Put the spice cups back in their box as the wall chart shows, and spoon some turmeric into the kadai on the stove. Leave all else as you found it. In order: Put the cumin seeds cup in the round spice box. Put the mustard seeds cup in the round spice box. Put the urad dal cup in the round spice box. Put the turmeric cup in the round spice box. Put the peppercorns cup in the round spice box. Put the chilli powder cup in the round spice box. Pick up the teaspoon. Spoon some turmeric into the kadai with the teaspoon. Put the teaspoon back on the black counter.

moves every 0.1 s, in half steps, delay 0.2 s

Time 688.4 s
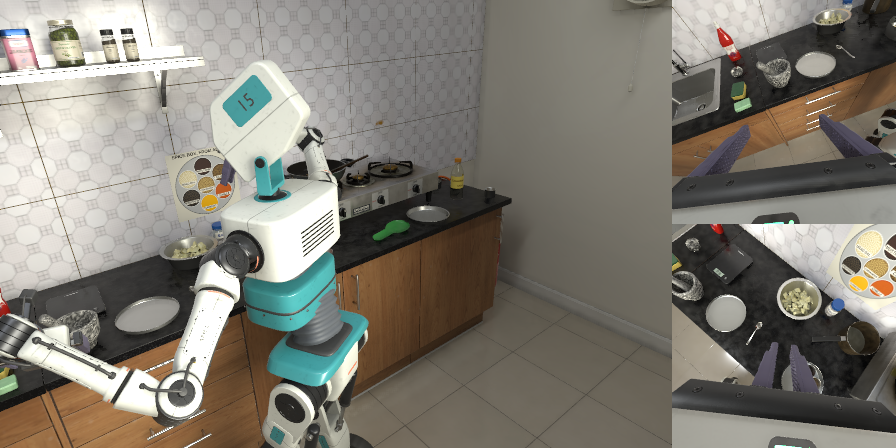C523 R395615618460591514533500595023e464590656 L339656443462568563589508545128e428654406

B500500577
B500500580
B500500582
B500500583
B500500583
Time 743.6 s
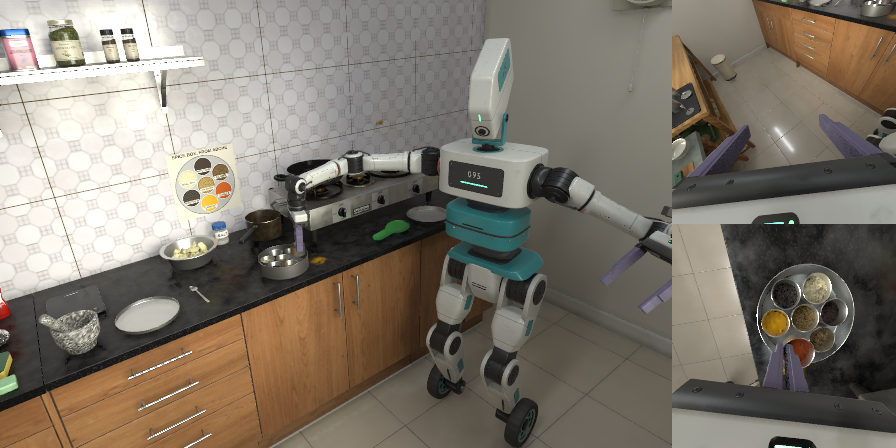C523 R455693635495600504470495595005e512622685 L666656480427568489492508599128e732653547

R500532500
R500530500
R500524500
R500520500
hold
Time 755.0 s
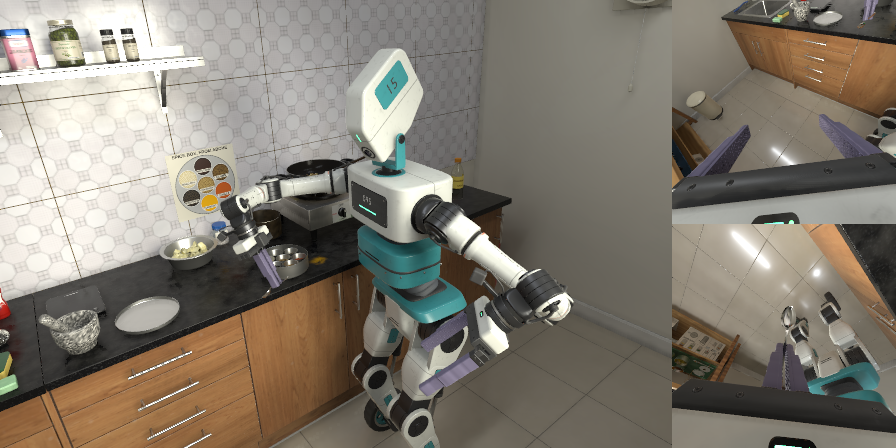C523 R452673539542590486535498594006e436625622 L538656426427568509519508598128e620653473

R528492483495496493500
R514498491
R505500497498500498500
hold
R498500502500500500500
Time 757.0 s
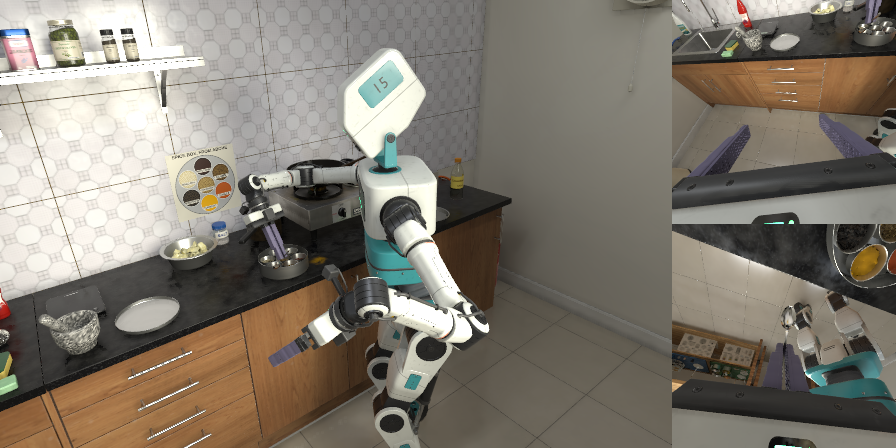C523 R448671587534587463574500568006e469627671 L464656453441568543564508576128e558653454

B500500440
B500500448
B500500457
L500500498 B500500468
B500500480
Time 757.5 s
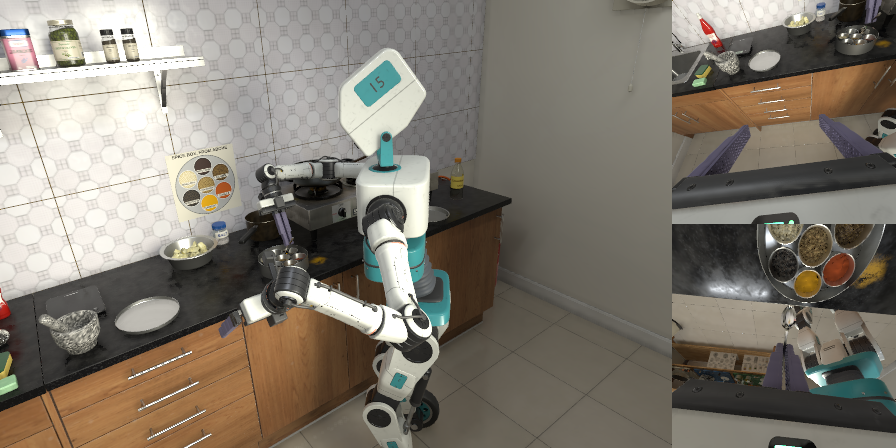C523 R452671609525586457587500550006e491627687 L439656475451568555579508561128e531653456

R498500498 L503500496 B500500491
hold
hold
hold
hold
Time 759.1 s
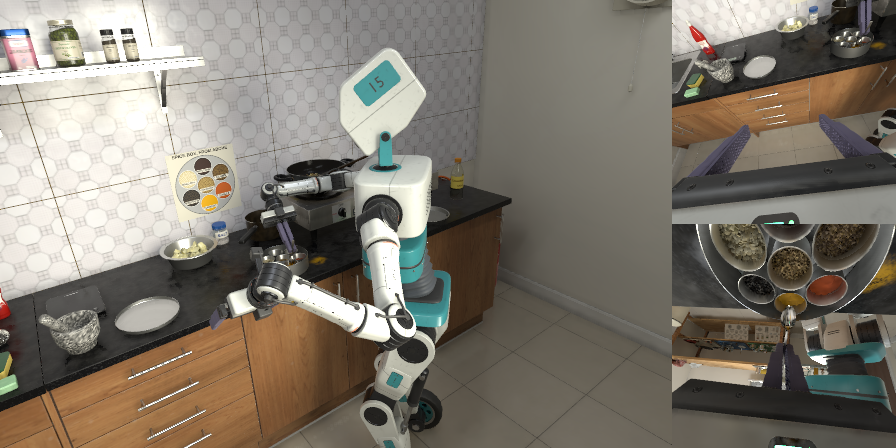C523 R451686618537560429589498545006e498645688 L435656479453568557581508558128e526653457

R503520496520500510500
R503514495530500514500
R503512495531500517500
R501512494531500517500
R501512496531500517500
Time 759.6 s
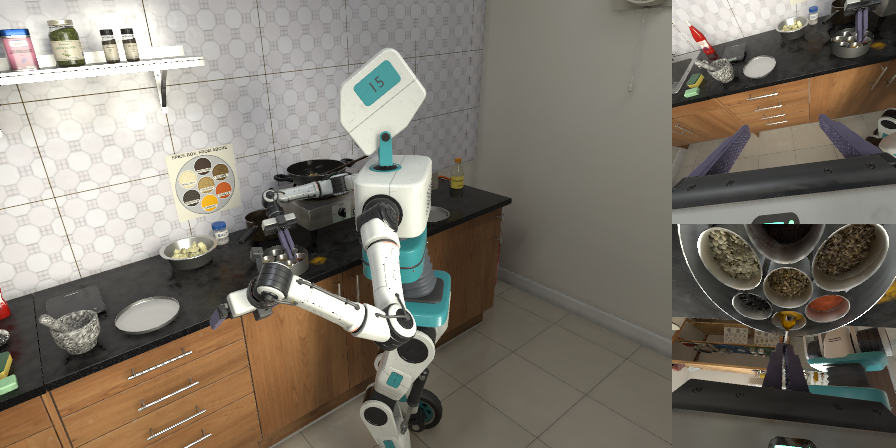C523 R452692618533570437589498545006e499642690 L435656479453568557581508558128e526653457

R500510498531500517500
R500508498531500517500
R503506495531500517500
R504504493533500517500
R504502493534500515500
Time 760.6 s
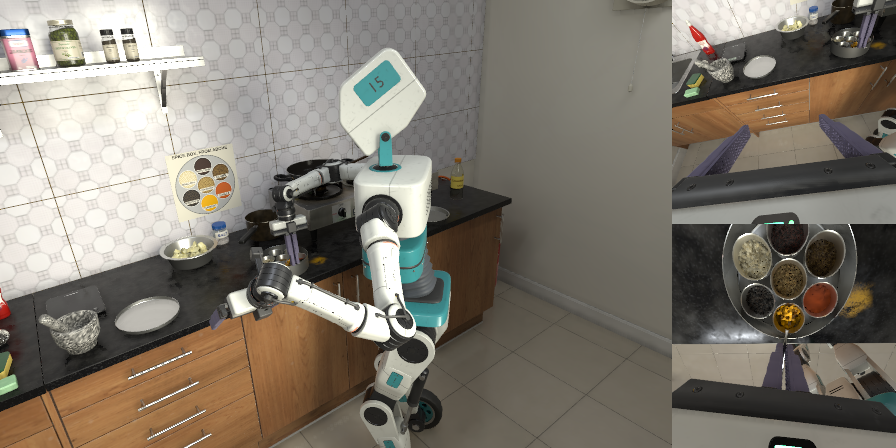C523 R453696614505599490590500544006e490628683 L435656479453568557581508558128e526653457

R502506498533500517500
R500504498533500517500
R500496500531500517500
R500488500531500517500
R500480500531500517500
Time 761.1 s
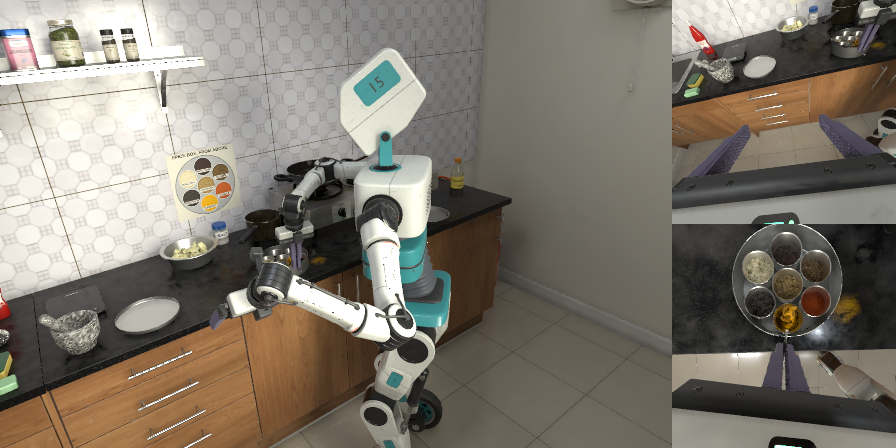C523 R454697613490597521590500544006e483622668 L435656479453568557581508558128e526653457

R500476498528500514500e486462438
R500478500520500510500e492462451
R500486500513500505500e496472469
hold
hold
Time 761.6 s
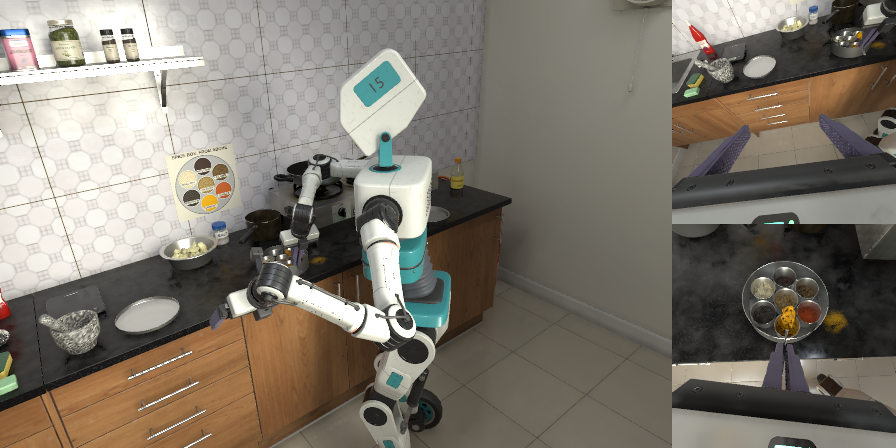C523 R454692613478587544590501544006e480614655 L435656479453568557581508558128e526653457

R500500500
hold
hold
R500490500
R502476502
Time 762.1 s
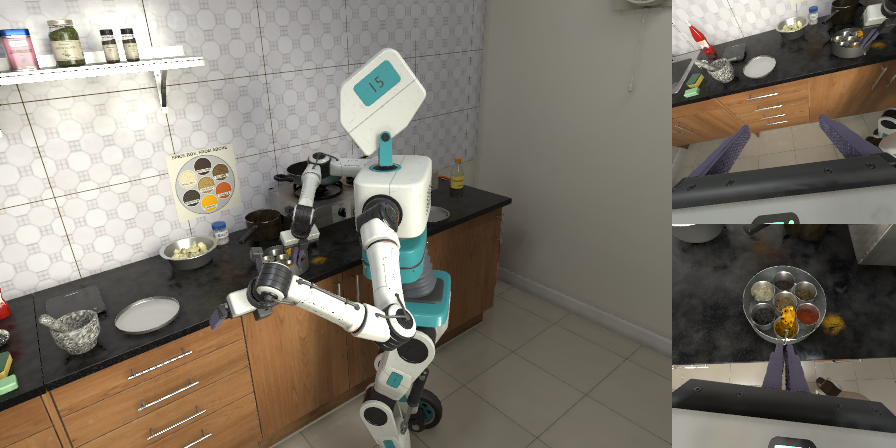C523 R454692613478587545590500544006e480614655 L435656479453568557581508558128e526653457

R501454506500496500500e507454506
R500436510500492500500e514432513
R498418522500484498500e525416530
R498406532498476498500e536414546
R497400536498474498500e539430557
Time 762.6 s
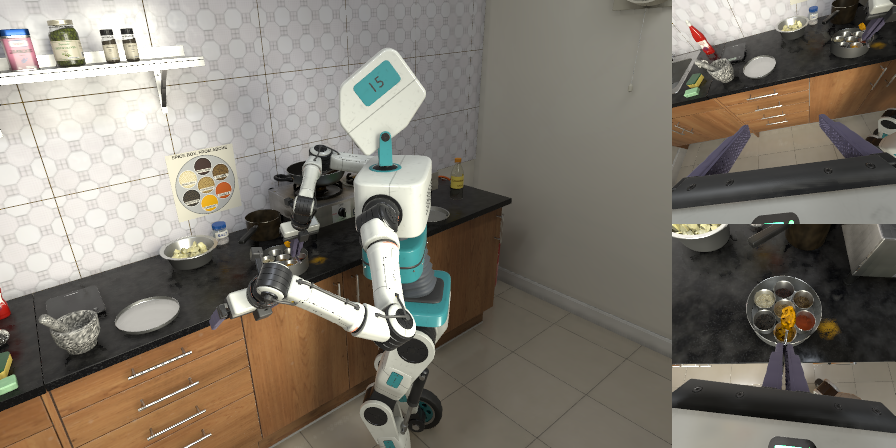C523 R454680615476587544588500548006e483600658 L435656479453568557581508558128e526653457

R497400536500474498500e541446559
R496404542501472496500e544456562
R492408549501470496500
R486416560500470498500
R482426570500468498500
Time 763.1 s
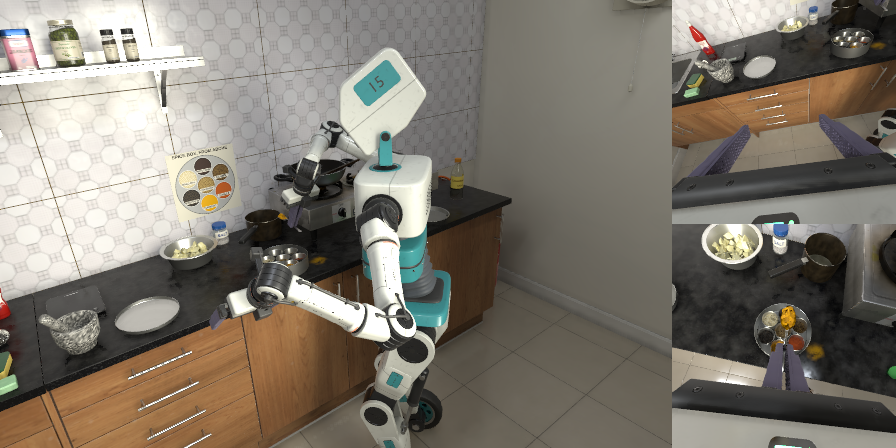C523 R453654625467588535572499569006e496585676 L435656479453568557581508558128e526653457

R476436579501468496500
R470448586501468496500
R465460591500468498500
R464470595500470498500
R464480597500470498500
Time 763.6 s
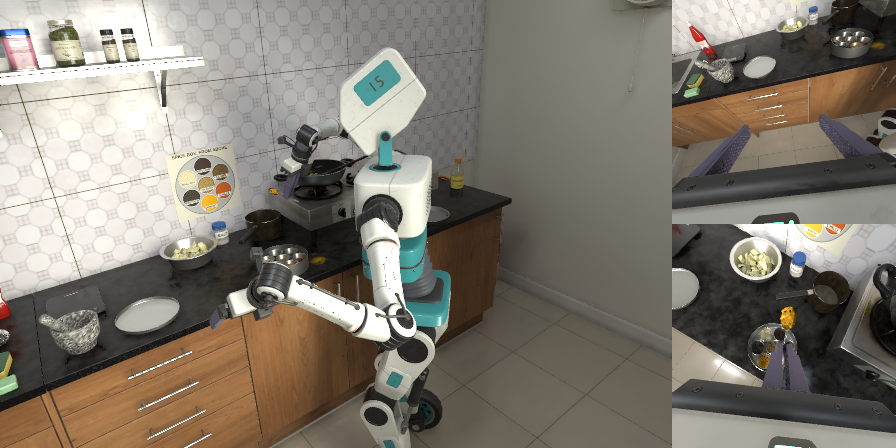C523 R446636646461589524548498588006e511587697 L435656479453568557581508558128e526653457

R464486597500470498500
R466490597500470500500
R472492598500470500500
R481492602500470498500e540520526
R489490602500470498500
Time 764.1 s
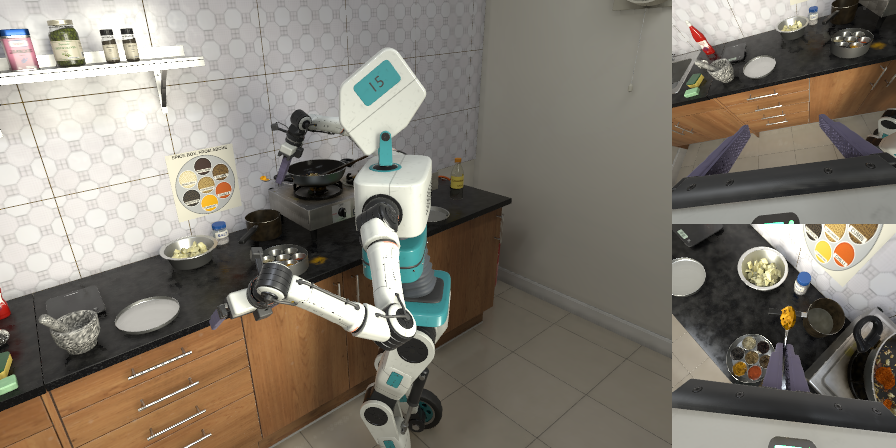C523 R437631673458590511522498598006e523596709 L435656479453568557581508558128e526653457

R500490602500470498500
R508490602502470498500
R514490603502470498500
R520490600500470498500
R529490600500470498500
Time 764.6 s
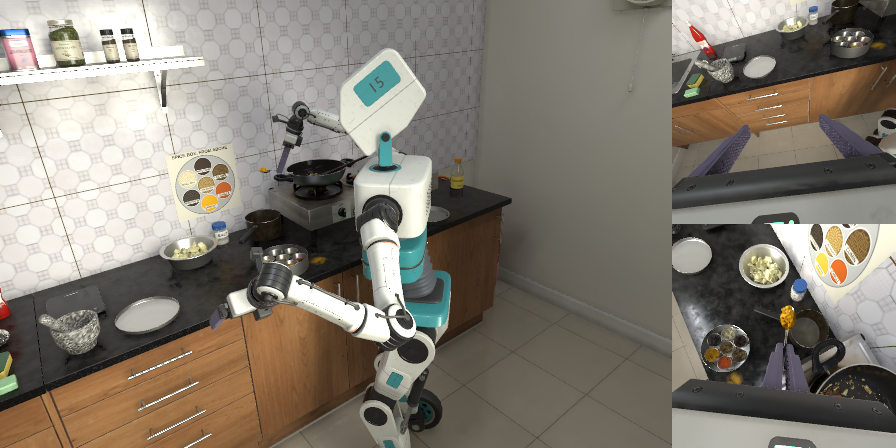C523 R436629700458591499493498600006e531601713 L435656479453568557581508558128e526654457

R535490599500470498500
R540490596500470498500
R541490590500472498500
R539492579502476498500
R534492564502480498500
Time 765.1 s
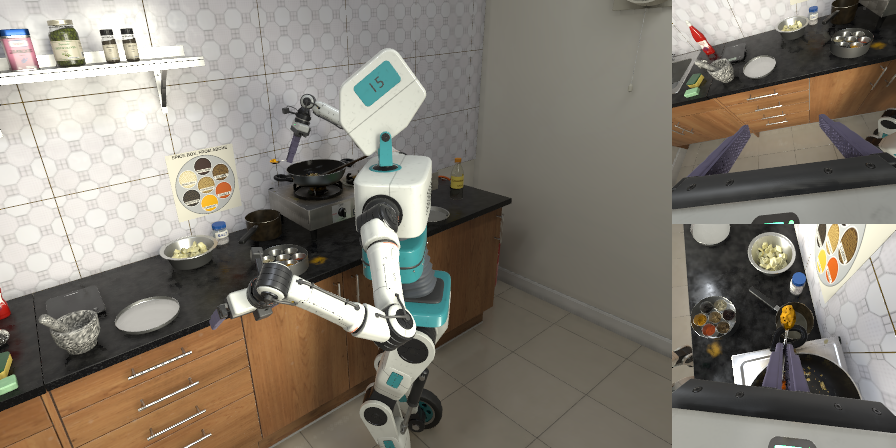C523 R445626727462591486466500594006e532601714 L435656479453568557581508558128e526654457

R523494546502486498500
R515496526502492498500
R506498511502496498500
hold
R500500500
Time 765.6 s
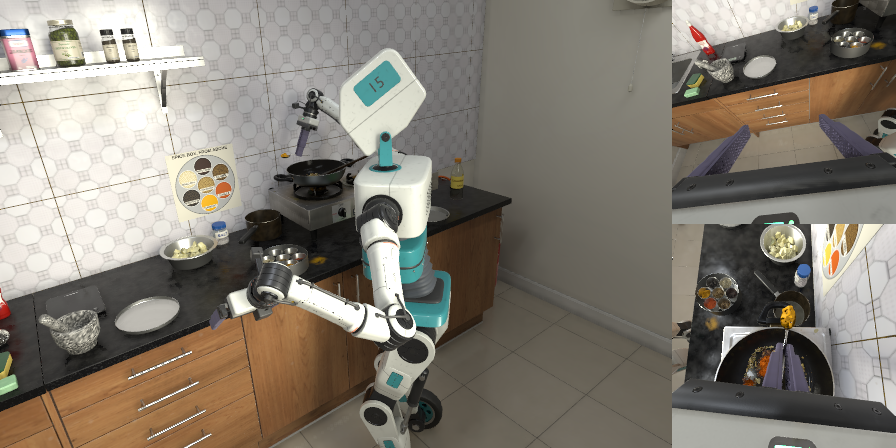C523 R452625740465592481453500588006e527597711 L435656479453568557581508558128e526654457

hold
hold
hold
B500500490
B500500473
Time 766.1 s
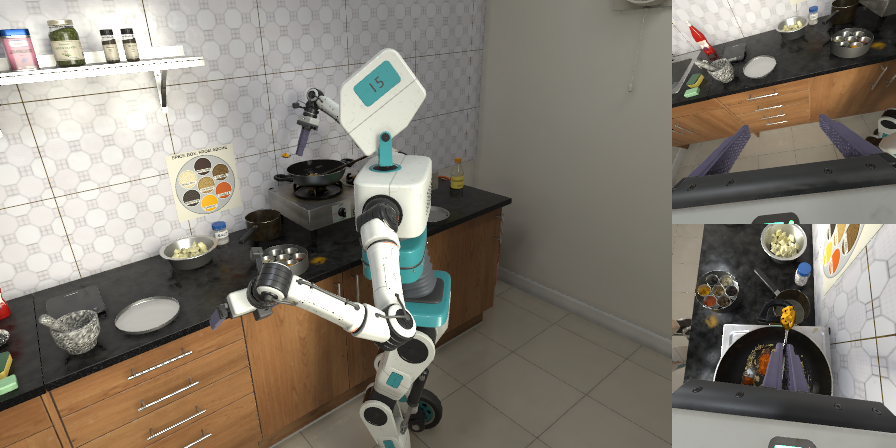C523 R452625741465592481453500588006e527597711 L435656479453568557581508558128e526654457

R502500502 L500500502 B500500458
R503500505 B500500452
L500500502 B500500458
B500500475
L500500498
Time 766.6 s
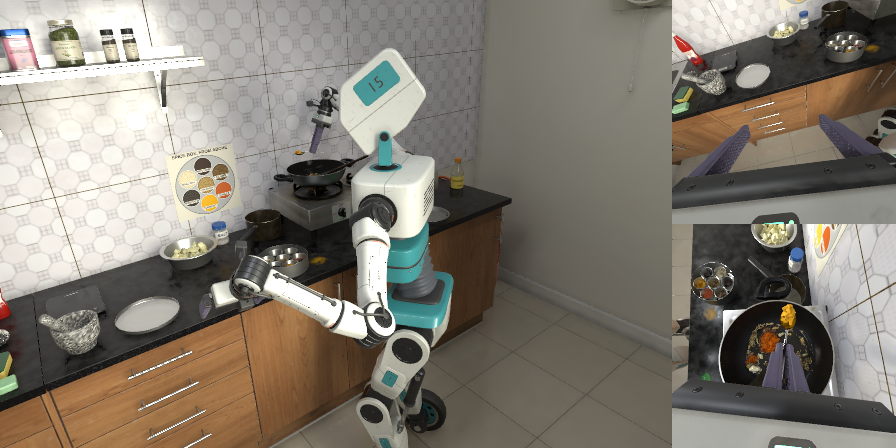C523 R473625752463592486464500593006e546597713 L423656495461568562588508547128e509653461

R497500495 L501500496
R496500497
hold
hold
hold
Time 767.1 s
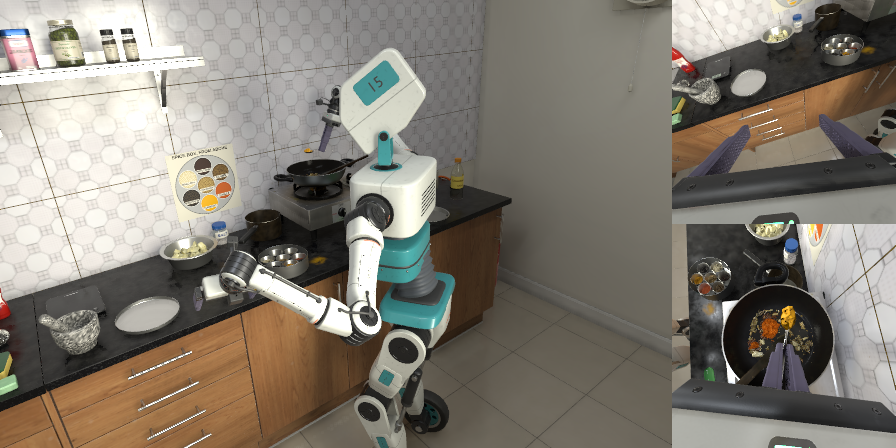C523 R477625754463592487467500594006e547597713 L421656498462568563589508545128e508654462

hold
R499508504502500498500
R498520510503500496500
R498538518505500495500
R497552526510500492500
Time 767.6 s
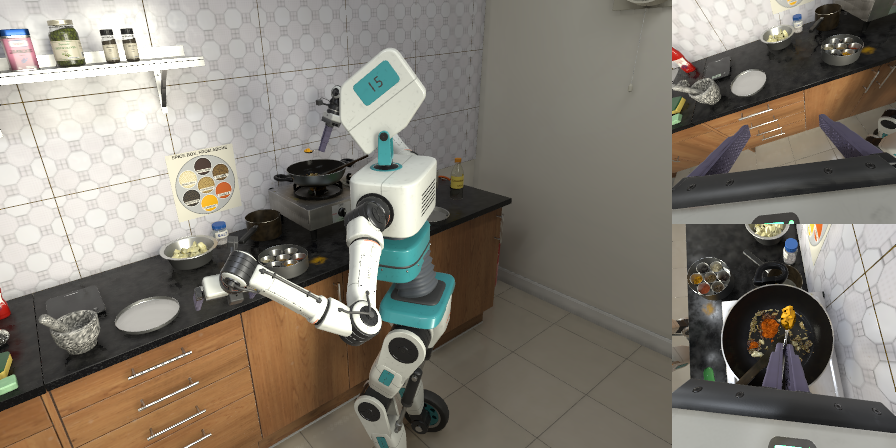C523 R477626755464592488467499594006e546598713 L421656498462568563589508545128e507654462

R496554530515500487500
R494550527518500481500
R495540525523500476500
R496532522526500475500
R497518516528502475500
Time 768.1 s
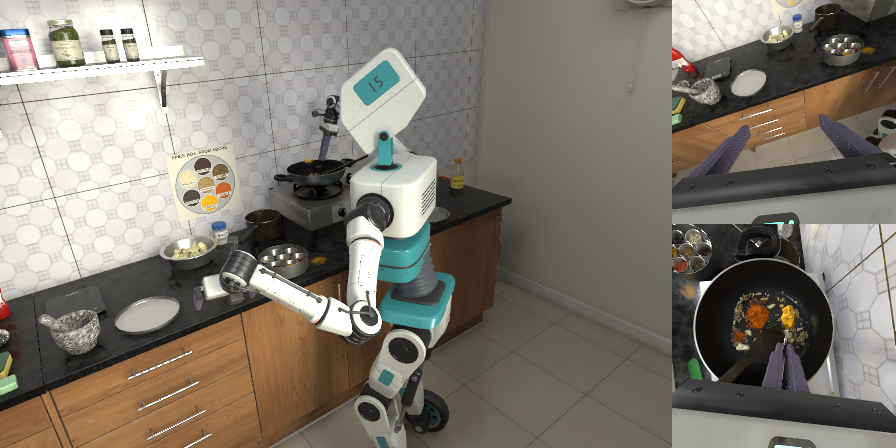C523 R476639761476597499466492594006e542601713 L421656498462568563589508545128e508654462

R496506509528502475500
R495496503526500475500
R496490501526500475500
R496488499526500473500
R495488497526500473500
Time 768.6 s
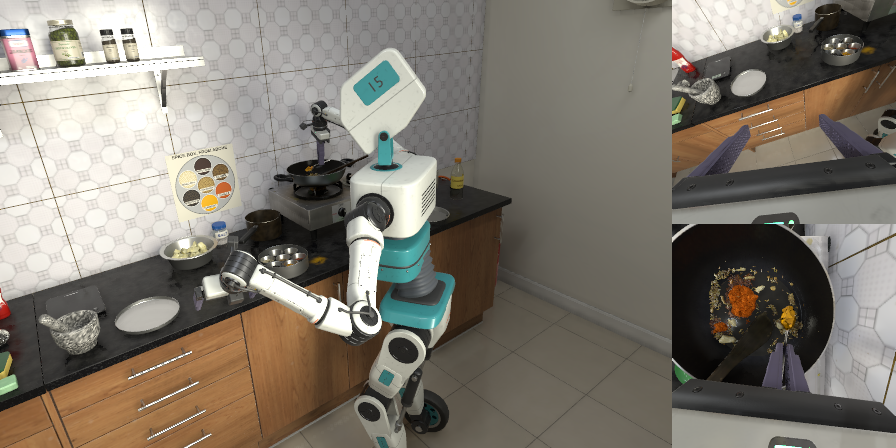C523 R475642765500597524463478590006e535599709 L421656498462568563589508545128e508654462

R493488494526500475500
R493488493526500475500
R493488493526502475500
R493486493526502475500
R491486492526500475500
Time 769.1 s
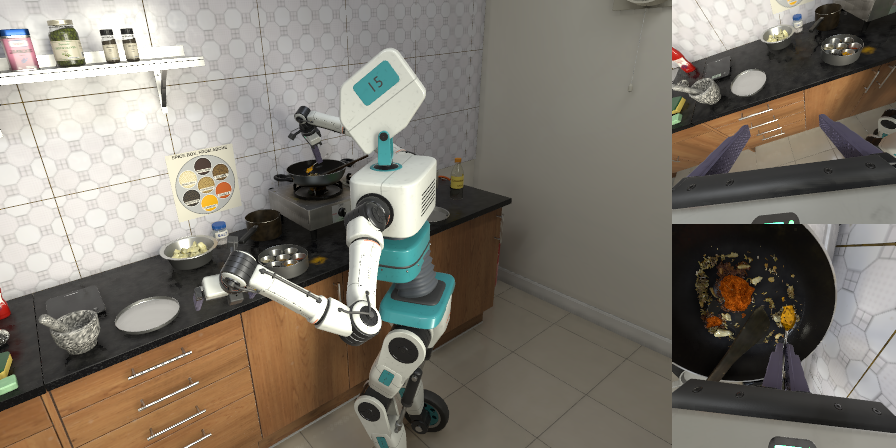C523 R474639763522586547456466583006e525598703 L421656498462568563589508545128e507654462

R491486492526500473500
R492490490526500473500
R490490490524500474500
R490490490523500476500
R490492490523500478500
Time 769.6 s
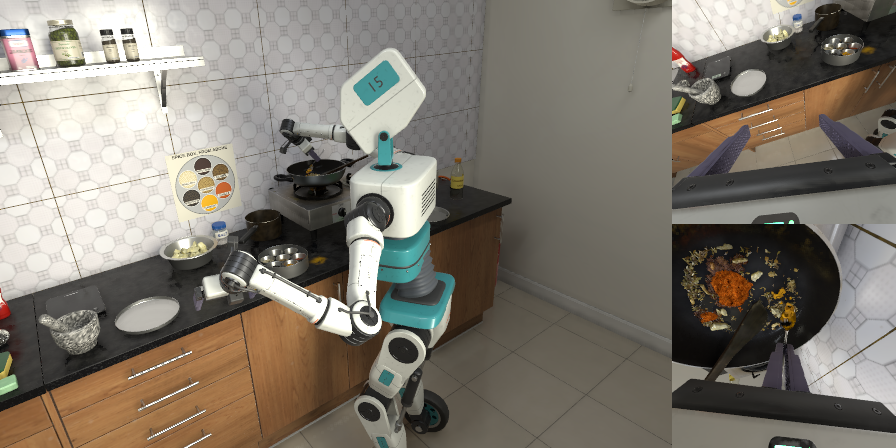C523 R471635761541564565447459574006e514600696 L421656498462568563589508545128e507654462

R491494492518500483500
R495496495510500490500
hold
hold
hold
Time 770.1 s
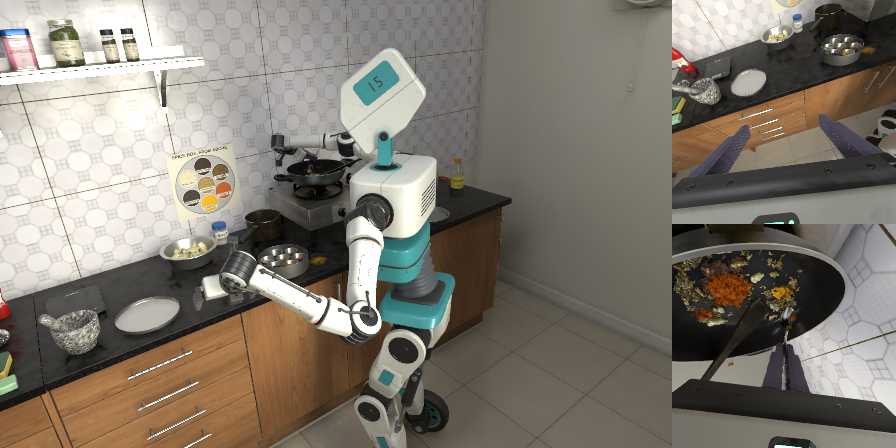C523 R469633759550546573441457568006e508603691 L421656498462568563589508545128e507654462

hold
hold
hold
hold
hold
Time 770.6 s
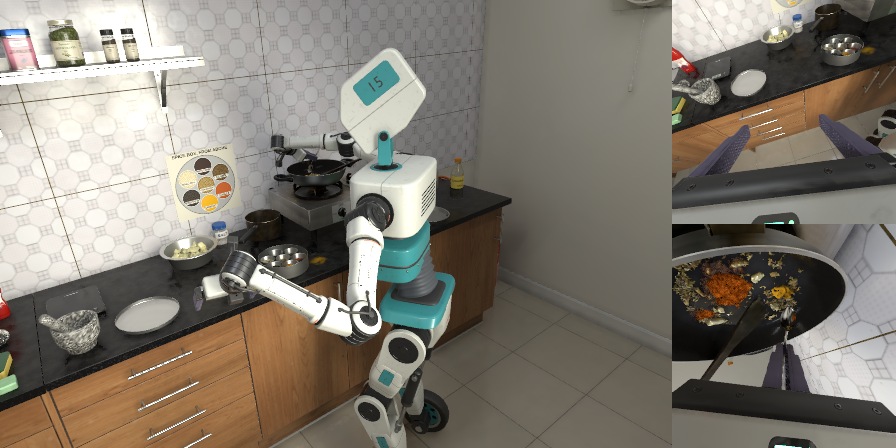C523 R469633759550546573441457568006e508603691 L421656498462568563589508545128e507654462

hold
hold
hold
hold
hold
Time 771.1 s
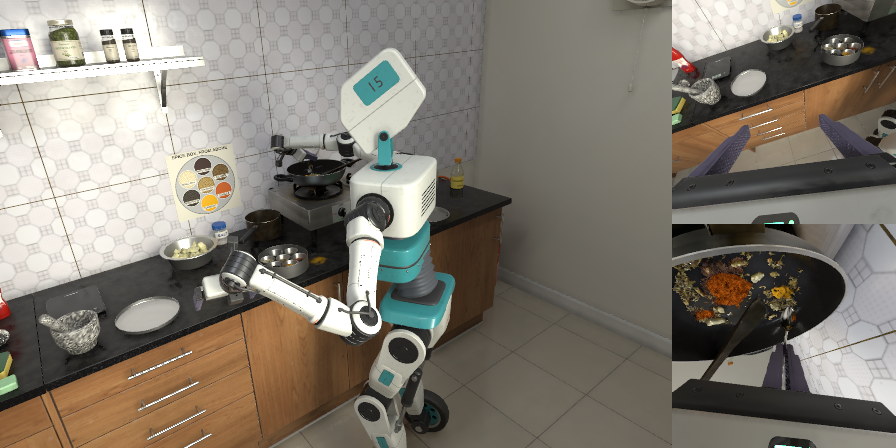C523 R469633759550546573441457568006e508603691 L421656498462568563589508545128e507654462

hold
hold
hold
hold
hold
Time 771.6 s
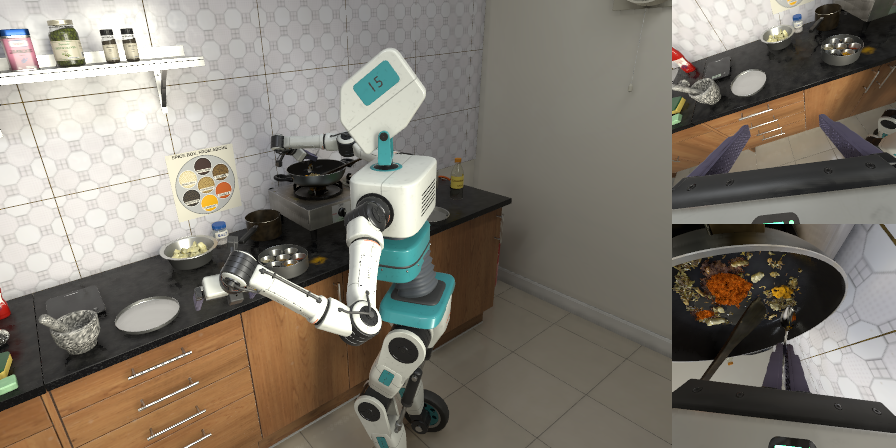C523 R469633759550546573441457568006e508603691 L421656498462568563589508545128e507654462

hold
hold
hold
hold
hold
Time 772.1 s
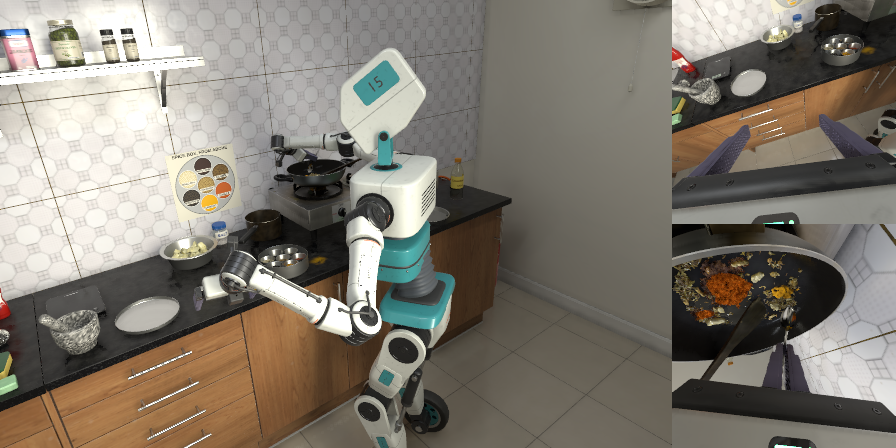C523 R469633759550546573441457568006e508603691 L421656498462568563589508545128e507654462

hold
hold
hold
hold
hold
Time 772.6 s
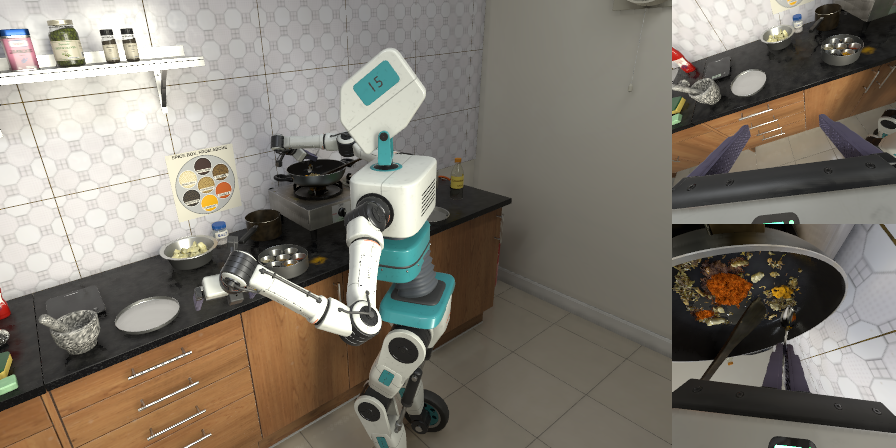C523 R469633759550546573441457568006e508603691 L421656498462568563589508545128e507654462

hold
hold
hold
hold
hold
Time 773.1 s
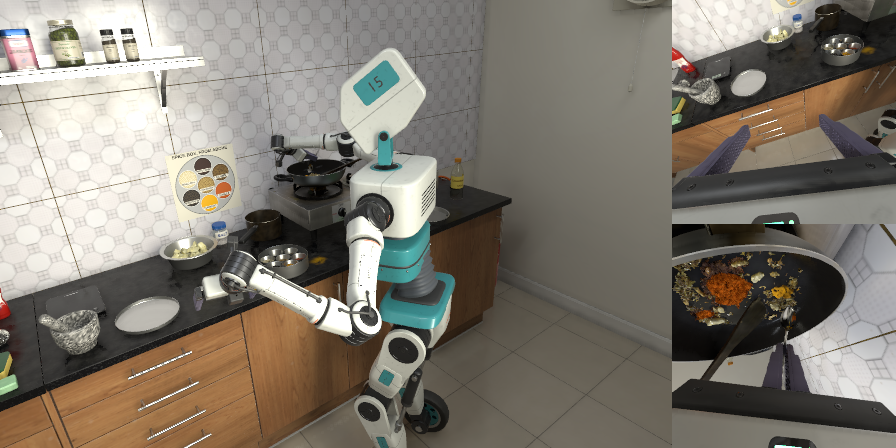C523 R469633759550546573441457568006e508603691 L421656498462568563589508545128e507654462

hold
hold
hold
hold
hold
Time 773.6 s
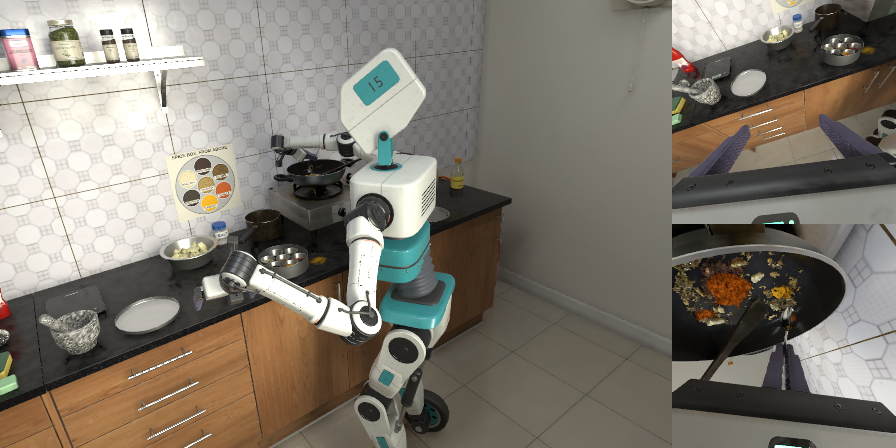C523 R469633759550546573441457568006e508603691 L421656498462568563589508545128e507654462

R500490500498500502500
R500478500495500505500
R498458498489500512500
R501444494485500515500
R515436477482500517500
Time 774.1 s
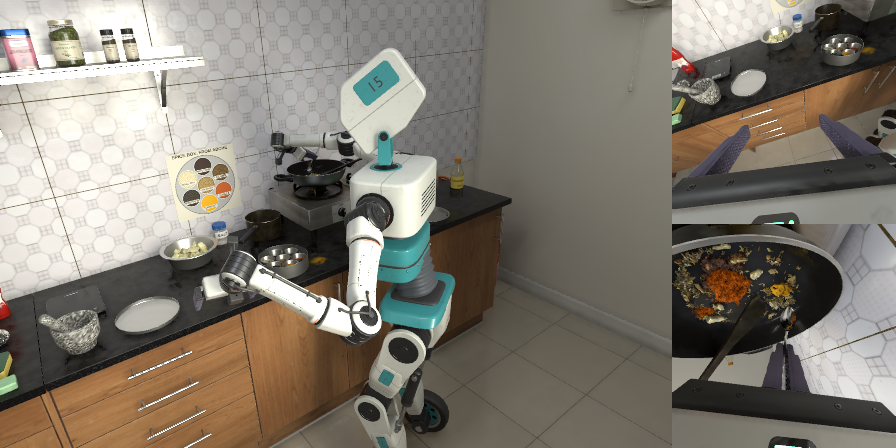C523 R469630759549550572442457569006e509600690 L421656498462568563589508545128e507654462

R525440466485500515500
R513462486490500510500
R489488512
R475502521
R480500518
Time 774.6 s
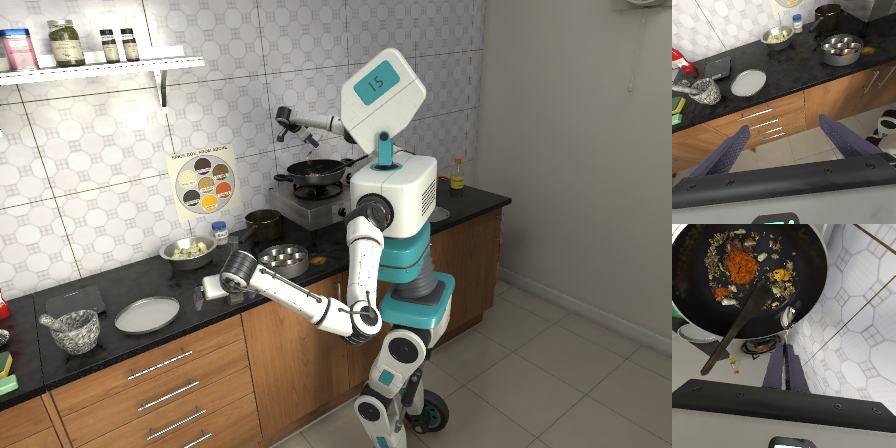C523 R472617755541565564447459574006e512592690 L421656498462568563589508545128e508654462

R492498511
hold
hold
hold
hold
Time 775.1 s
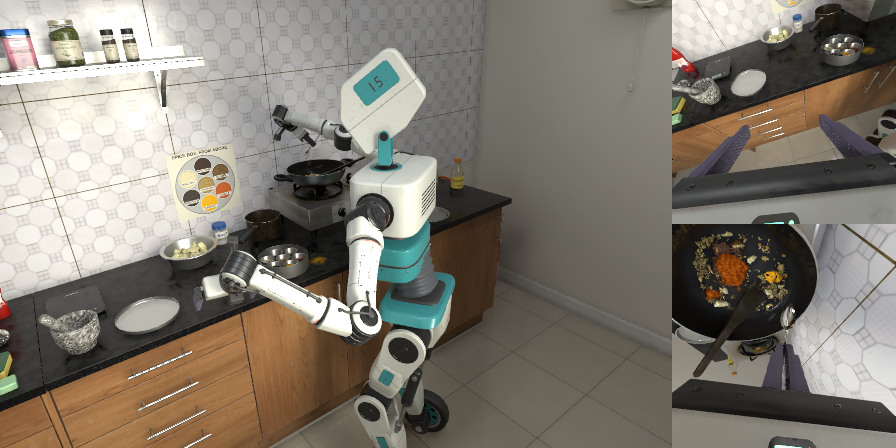C523 R469617758541564565447459574006e506595683 L421656498462568563589508545128e507654462

hold
B500500502
B500500509
B500500519
B500500529
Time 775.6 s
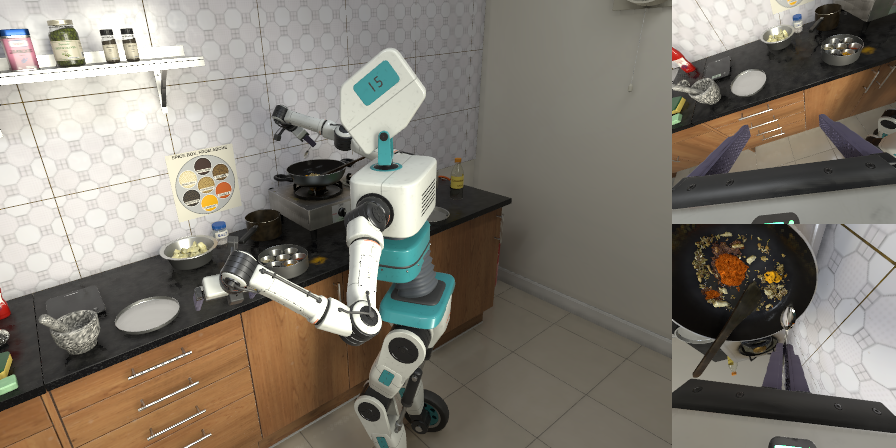C523 R468617758541564565447459574006e505595683 L421656497462568563589508545128e509654462

R496500497 L500500498 B500500539
R496500497 B500500548
L501500496 B500500556
R498498500 B500500563
B500500569
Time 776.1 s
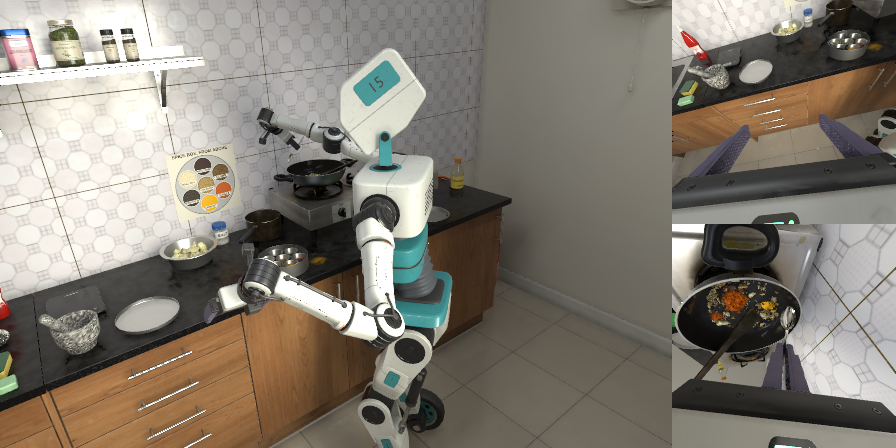C523 R444617744532564570437459566006e489595672 L434656480454568557582508557128e528654456

B500500573
L502502500 B500500577
R498500500 L502500500 B500500579
B500500580
B500500578
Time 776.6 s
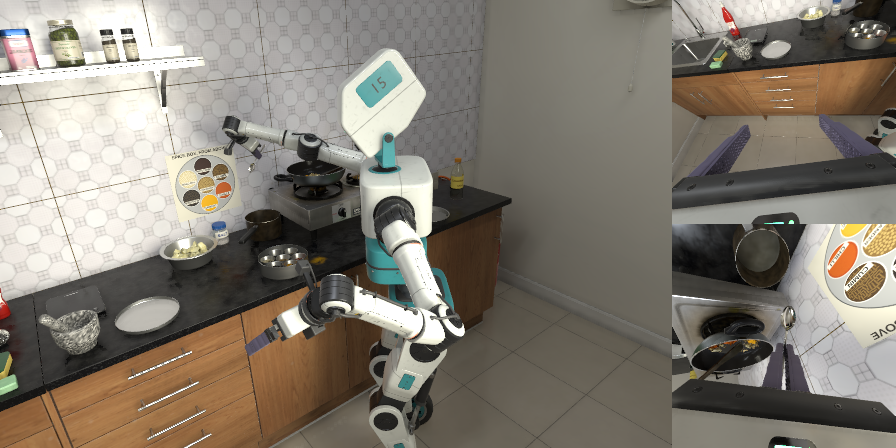C523 R404617709512564576421459546006e465596649 L467656451440568542563508577128e564654455

B500500576
B500500573
Re502498511 B500500568
B500500562
R500500502 B500500554
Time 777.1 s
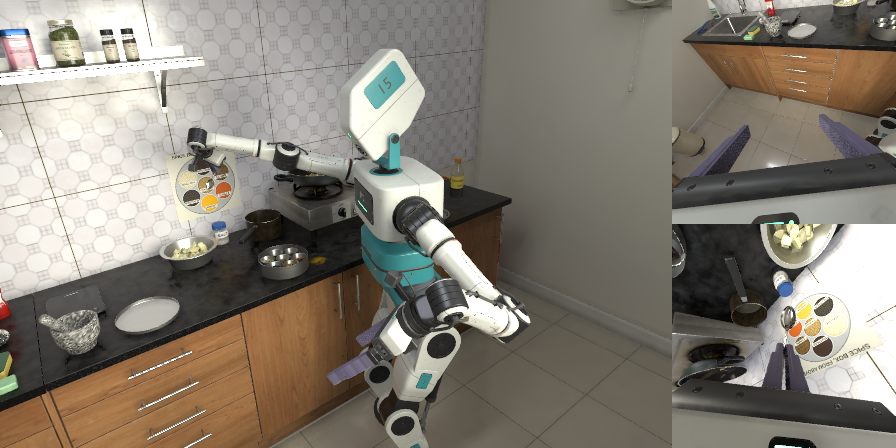C523 R374617661489564576411459522006e450596622 L508656432430568523538508592128e599654463

R500500502 B500500546
L498500502 B500500537
L498500502 B500500527
R500500502 B500500517
R501500504 L496500499
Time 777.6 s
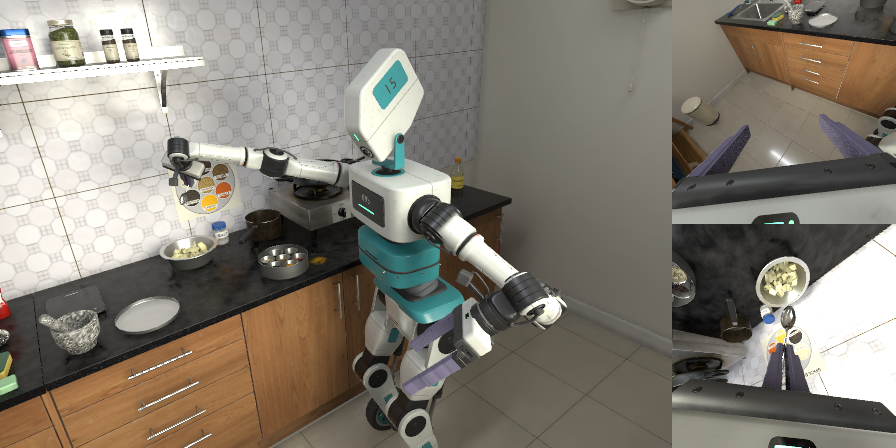C523 R362617628476564573409459506006e444596606 L535656427427568511521508597128e618654472

hold
hold
hold
hold
hold
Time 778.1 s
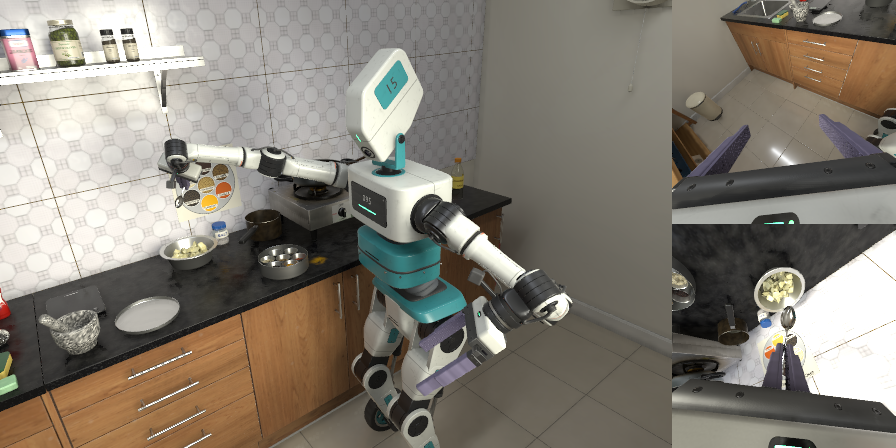C523 R362617625475564573409459504006e443595608 L537656426427568509520508598128e619653473

hold
R503510496498502502500
R507520493497506504500
R517538489494514507500
R524556482490520510500
